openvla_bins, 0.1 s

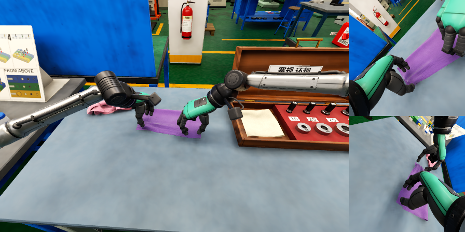R 64 52 535, 1 72 69, -100 -6 8, 29, tips 15 25 124, 24 68 125, 6 69 125, -10 40 66, -21 40 59. L -105 7 563, 0 72 70, -27 67 -69, 45, tips 15 -17 124, 24 -77 125, 7 -77 125, -10 -40 66, -21 -39 60. Base. Head 4 36. Camera 443, -1 -72 -70

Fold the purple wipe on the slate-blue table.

128 130 130 128 128 128 77 128 128 128 128 128 128 128 128 128 128 128 128 128 128 128 128 131 130 128 128 128 120 128 128 128 128 128 128 128 128 128 128 128 128 128 128 128 128 128 128 128 128
